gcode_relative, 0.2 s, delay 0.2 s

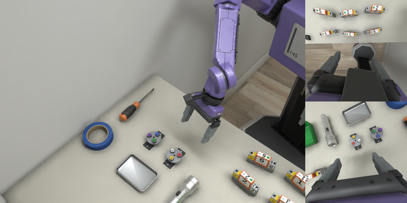R 613 -39 117, 42 0 -91, 0 -100 0, 94. L 397 231 230, 0 0 -100, 0 -100 0, 94. Camera 1011 392 985, -31 -55 -78, -83 56 -6

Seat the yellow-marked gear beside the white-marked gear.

M2
